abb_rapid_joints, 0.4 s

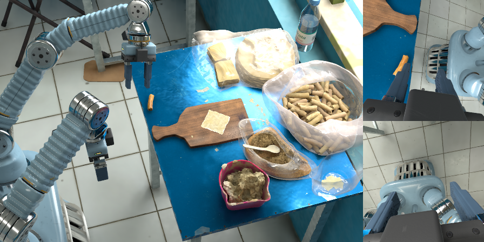R joints -16 5 24 74 -19 113 35, 356 -139 913, 0 0 -100, 0 -100 0, 94. L joints 0 33 20 45 7 110 -67, 525 131 851, -21 -56 -80, -98 5 22, 48. Torso joints 211. Camera 322 -993 2286, 17 55 -82, 96 -28 1
T_ROB_R: MoveAbsJ [-15.9,5.5,24.5,74.0,-19.0,113.2,34.9], vmax, fine, tool0;
T_ROB_R: g_MoveTo 94.0;
T_ROB_L: MoveAbsJ [0.0,33.0,20.2,45.2,6.9,110.3,-67.0], vmax, fine, tool0;
T_ROB_L: g_MoveTo 48.0;
Set_torso [211.5];

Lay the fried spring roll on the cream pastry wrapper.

T_ROB_L: MoveAbsJ [2.7,41.2,24.2,37.9,8.8,110.5,-83.0], vmax, fine, tool0;
T_ROB_L: g_MoveTo 44.0;
